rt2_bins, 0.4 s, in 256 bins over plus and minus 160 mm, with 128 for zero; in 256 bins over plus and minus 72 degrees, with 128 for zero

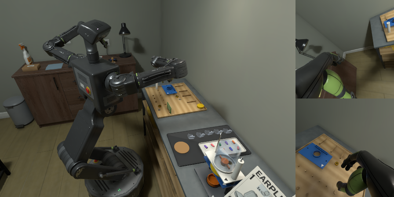R 527 -103 199, 6 18 -98, 92 -39 -2, 38, tips 15 20 124, 23 73 125, 6 73 125, -10 40 66, -22 39 59. L 314 484 384, 0 0 -100, -100 0 0, 96, tips 15 12 123, 21 -106 124, 4 -106 125, -13 -107 122, -28 -104 102. Base. Camera -376 -891 815, 56 62 -55, 73 -68 -3

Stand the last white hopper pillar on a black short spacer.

0 162 194 116 130 127 134 156 128 128 128 128 128 128 128 128 128 128 128 128 128 128 128 128 128 128 128 128 128 0 128 128 128 128 128 128 128 128 128 128 128 128 128 128 128 128 128 128
